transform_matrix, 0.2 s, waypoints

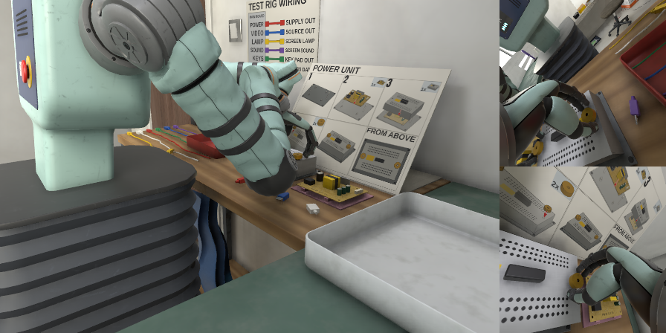R 478 -73 882, 0 0 -100, 83 -56 0, 31, tips 13 17 104, 20 61 105, 6 61 105. L 479 77 881, 0 0 -100, 98 20 0, 30, tips 13 -18 104, 20 -61 105, 5 -61 105. Base. Camera -141 -713 1144, 56 76 -32, 80 -60 -1
right matrix: 0.558 0.830 0.003 0.478 0.830 -0.558 0.000 -0.073 0.002 0.002 -1.000 0.882; gripper: 0.031; thumb: 0.013 0.017 0.104; index: 0.020 0.061 0.105; middle: 0.006 0.061 0.105
left matrix: -0.198 0.980 -0.001 0.479 0.980 0.198 0.000 0.077 0.000 -0.001 -1.000 0.881; gripper: 0.030; thumb: 0.013 -0.018 0.104; index: 0.020 -0.061 0.105; middle: 0.005 -0.061 0.105
base: 0.000 0.000 0.000

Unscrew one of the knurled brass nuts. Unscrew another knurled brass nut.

right matrix: 0.558 0.830 0.004 0.478 0.830 -0.558 -0.002 -0.073 0.001 0.004 -1.000 0.882; gripper: 0.024; thumb: 0.013 0.022 0.104; index: 0.020 0.057 0.105; middle: 0.006 0.057 0.105
left matrix: -0.198 0.980 0.000 0.479 0.980 0.198 0.001 0.077 0.001 0.000 -1.000 0.881; gripper: 0.023; thumb: 0.013 -0.022 0.104; index: 0.020 -0.056 0.105; middle: 0.005 -0.056 0.105
